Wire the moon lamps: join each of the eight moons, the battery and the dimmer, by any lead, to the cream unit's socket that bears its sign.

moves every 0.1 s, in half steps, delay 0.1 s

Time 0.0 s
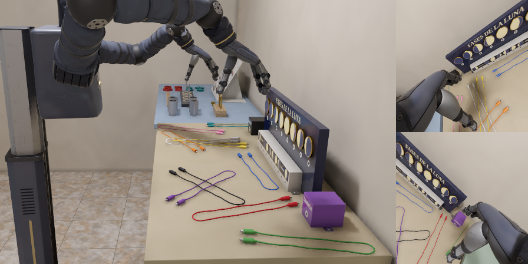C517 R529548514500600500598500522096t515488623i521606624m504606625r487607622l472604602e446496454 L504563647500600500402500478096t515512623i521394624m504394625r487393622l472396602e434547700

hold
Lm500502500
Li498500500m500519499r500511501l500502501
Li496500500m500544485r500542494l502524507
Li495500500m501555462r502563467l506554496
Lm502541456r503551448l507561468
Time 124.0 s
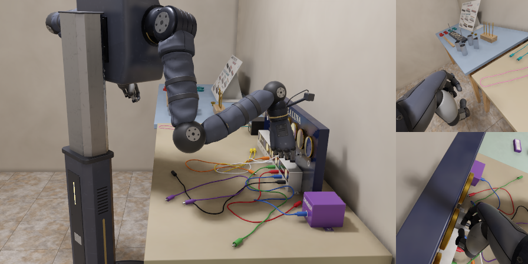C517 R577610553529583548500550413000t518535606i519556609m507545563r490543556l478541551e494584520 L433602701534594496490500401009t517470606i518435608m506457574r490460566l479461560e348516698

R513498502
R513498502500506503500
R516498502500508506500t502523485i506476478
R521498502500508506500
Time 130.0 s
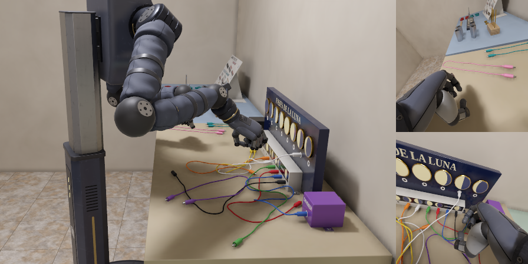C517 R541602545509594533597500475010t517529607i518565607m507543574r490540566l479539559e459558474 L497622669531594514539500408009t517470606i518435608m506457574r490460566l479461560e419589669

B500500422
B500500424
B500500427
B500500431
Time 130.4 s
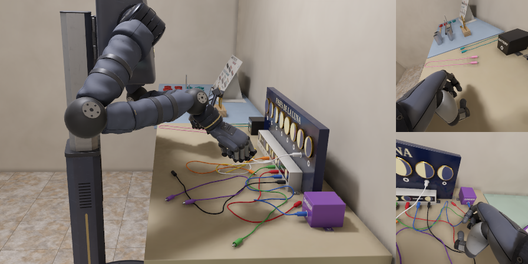C517 R528602520516594530588500453010t517529607i518565607m507543574r490540566l479539559e432558470 L515622650533594506517500401009t517470606i518435608m506457574r490460566l479461560e440589669

B500500437
B500500445
L499498501499500499500 B500500453
R501500501 B500500462
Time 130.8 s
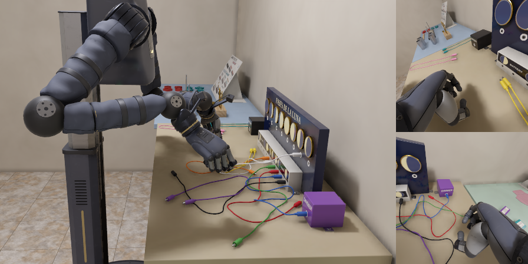C517 R514602502522594526577500436010t517529607i518565607m507543574r490540566l479539559e410558472 L526622632534594499497500400009t517470606i518435608m506457574r490460566l479461560e456589665

L500500503 B500500472
B500500483
R501500501 L500502503 B500500493
hold
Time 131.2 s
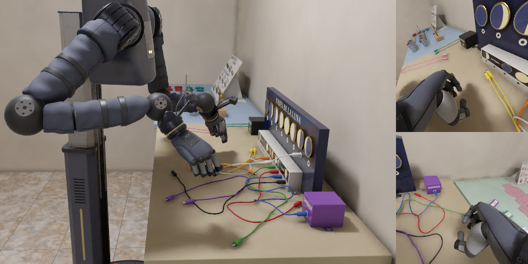C517 R506602494524594524571500429010t517529607i518565607m507543574r490540566l479539559e400558474 L530622623534594496488500401009t517470606i518435608m506457574r490460566l479461560e463589663

hold
hold
hold
L515500508t500496500i500504500e497502494
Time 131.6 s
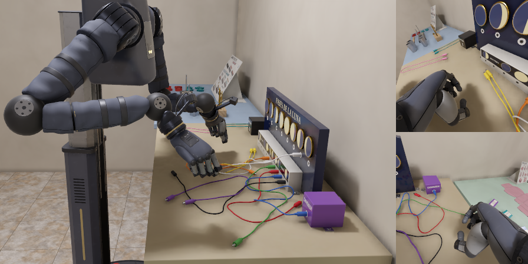C517 R506602495524594524571500429010t517529607i518565607m507543574r490540566l479539559e400559474 L530622623534594496488500401009t517470606i518435608m506457574r490460566l479461560e463589663

L533502515t500495500i500505500e499504487
L550502521e512500492
L560502526i500505500e530496499
L567504530i500505500e537492504
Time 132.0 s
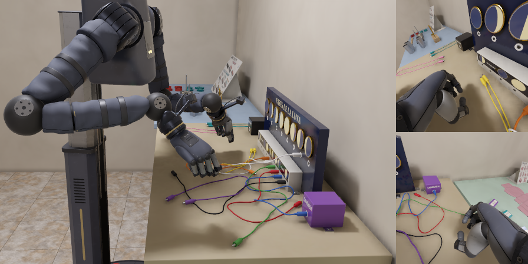C517 R506602494524594524571500429010t517529607i518565607m507543574r490540566l479539559e400558474 L539623627534594496488500401003t517466606i518440608m506457574r490460566l479461560e464589662

L568508532500498500500t500499500i500505500e538492503
L560512526t500498500i500505500e533492500
L546516517t500497500i500505500e526494498
L531518509t500497500i500504499
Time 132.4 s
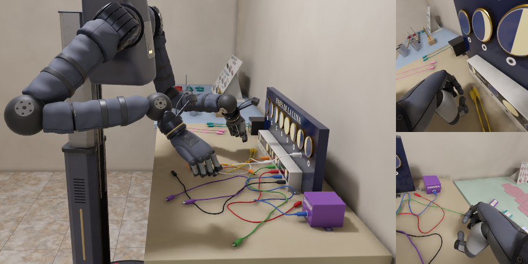C517 R506602495524594524571500429010t517529607i518565607m507543574r490540566l479539559e400559474 L552625633534594496489500401000t517464606i519446608m506457574r490460566l479461560e472587662

L518518505t500497500i500503499
L507512502t500496500
L501504501t500496500i500501500
Lt500498500
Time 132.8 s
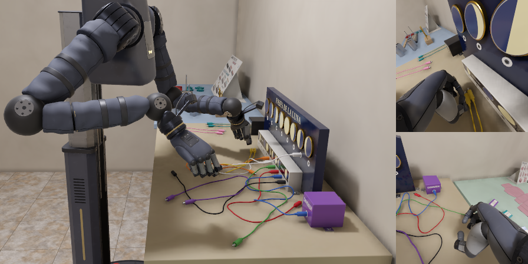C517 R506602495524594524571500429010t517529607i518565607m507543574r490540566l479539559e400559474 L556628634534594496489500401000t517461607i519448608m506457574r490460566l479461560e474587661

Lt501498498i501503498m500499499r500500499l500500499
L500500500i501504498m500500497r500500498l500499498
L508506500m500500497r500500497l501500497
L516514502t500498499m500500497r500500497l501500497
L518520502m500500497r500499498l500499498
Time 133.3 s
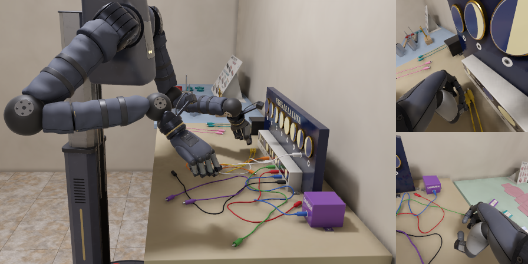C517 R506602495524594524571500429010t517529607i518565607m507543574r490540566l479539559e400559474 L556629634534594496489500401000t518460606i520449608m506457572r490460564l479461558e474587661

L517524503r500499498
L511522503l500499499
L503516500
L499512499t500498499i500502499
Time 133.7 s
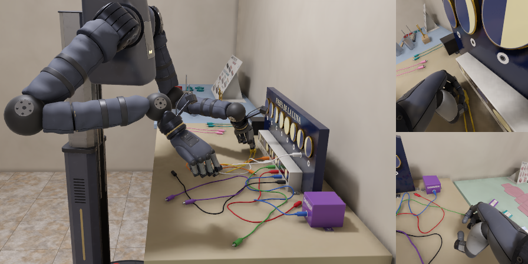C517 R506602495524594524571500429010t517529607i518565607m507543574r490540566l479539559e400559474 L560634635534594496489500401000t517460606i520449608m506457569r490459561l478460556e476587659

L496510498
L492510497i500501499
L487514495t501496498i501504498
L485514495t501493496i501506496m500499498r500499498l500500499
